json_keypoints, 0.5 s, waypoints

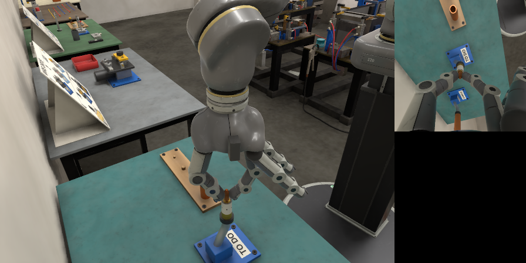R 771 5 186, 0 -1 -100, -82 57 0, 6, tips 0 -16 177, 30 123 158, 0 13 179, -30 122 160. Camera 1031 270 561, -50 -66 -55, -77 63 -6
{"arm": {"points": [770.9, 5.3, 305.9, 781.6, -2.8, 185.9, 760.4, 11.9, 185.8], "thumb": [0.0, -15.8, 176.7], "index": [30.3, 123.2, 158.4], "middle": [0.0, 13.2, 178.8], "ring": [-30.3, 121.8, 159.6]}}

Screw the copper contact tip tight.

{"arm": {"points": [772.0, 4.7, 305.7, 772.7, -5.6, 185.7, 770.0, 14.2, 185.7], "thumb": [0.0, -2.3, 170.5], "index": [30.3, 109.9, 168.7], "middle": [0.0, -4.2, 170.3], "ring": [-30.3, 109.7, 169.1]}}
